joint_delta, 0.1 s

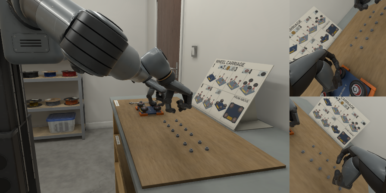R joints 38 60 -70 124 20 -63 73, 509 -110 999, 0 0 -100, 98 19 0, 8, tips 17 29 108, 25 64 109, 6 43 75, -13 40 66. L joints 7 46 -38 118 21 -58 30, 504 163 948, 0 1 -100, -93 38 0, 1, tips 17 -33 107, 25 -57 109, 6 -43 66, -13 -41 58. Torso joints 810. Base. Camera 243 -835 1243, 19 95 -23, 98 -19 0

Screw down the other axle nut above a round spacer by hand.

R501499500499502500499501t499499500i499500500m500500500r500500500 L591608460474803605190499t501492496i499509495m500499498r500499499 B500500500
